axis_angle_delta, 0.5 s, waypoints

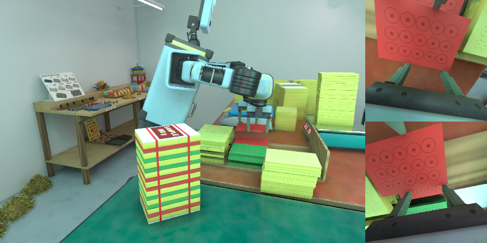R 397 -253 109, -1 -4 -100, 95 -32 0, 76. L 386 -115 108, 1 3 -100, -95 32 0, 76. Base. Camera 46 -1342 464, -2 96 -27, 100 1 -2

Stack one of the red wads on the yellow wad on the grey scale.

right position: 2.5 11.3 4.1; rotation: 0.77 -0.63 0.06 0.7
left position: 2.3 10.7 4.1; rotation: -0.77 0.64 0.04 0.7; gripper: 7.6
